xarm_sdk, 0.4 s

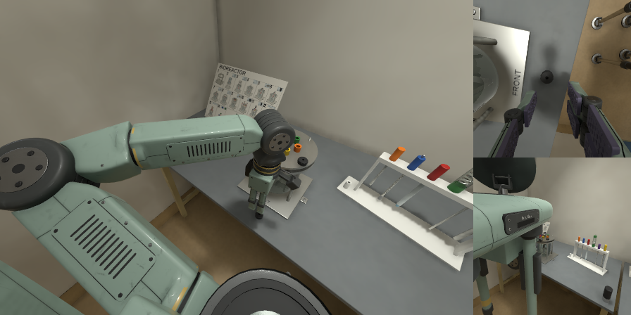R 520 70 900, 0 0 -100, -99 11 0, 40. Base. Head 22 45. Camera 232 30 1352, 66 26 -70, 37 -93 0
arm.set_servo_cartesian([519.6, 70.2, 899.6, 179.8, 0.2, -96.3])
arm.set_gripper_position(285)
base.move(0.0, 0.0, 0.0)
head.move(21.7, 44.6)

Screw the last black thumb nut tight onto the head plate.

arm.set_servo_cartesian([517.9, 66.2, 860.1, 179.7, 0.1, -84.0])
